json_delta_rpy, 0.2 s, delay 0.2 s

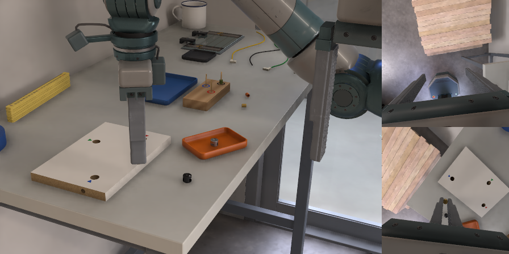R 465 -502 67, 0 0 -100, -86 -51 0, 14. L 626 -117 224, 0 0 -100, 0 -100 0, 128. Camera 1144 -94 484, -82 -38 -42, -42 91 1

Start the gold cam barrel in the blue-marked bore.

{"right": {"position": {"x": 3.2, "y": -17.2, "z": -1.2}, "rotation": {"roll": 0.0, "pitch": -0.1, "yaw": -20.7}, "grip": 0.00}}
